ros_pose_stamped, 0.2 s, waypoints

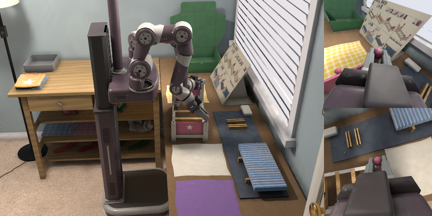R 376 -236 908, 67 -10 -74, -14 -99 0, 24. L 414 105 938, 65 72 -24, 74 -67 -1, 24. Base. Camera 50 -1794 1876, 6 86 -50, 100 -8 -2
right_pose: {position: {x: 0.3757, y: -0.2358, z: 0.9081}, orientation: {x: 0.930, y: -0.066, z: 0.361, w: 0.028}}
right_gripper: {position: 0.0237}
left_pose: {position: {x: 0.4140, y: 0.1054, z: 0.9384}, orientation: {x: -0.719, y: -0.319, z: -0.562, w: 0.254}}
left_gripper: {position: 0.0236}
base: {forward: 0.0000, left: 0.0000, turn_left: 0.000}

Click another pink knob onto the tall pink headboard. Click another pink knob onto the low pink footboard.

right_pose: {position: {x: 0.3757, y: -0.2358, z: 0.9082}, orientation: {x: 0.928, y: -0.067, z: 0.366, w: 0.027}}
right_gripper: {position: 0.0146}
left_pose: {position: {x: 0.4148, y: 0.1055, z: 0.9370}, orientation: {x: -0.720, y: -0.320, z: -0.562, w: 0.252}}
left_gripper: {position: 0.0145}
base: {forward: -0.0004, left: 0.0000, turn_left: 0.000}
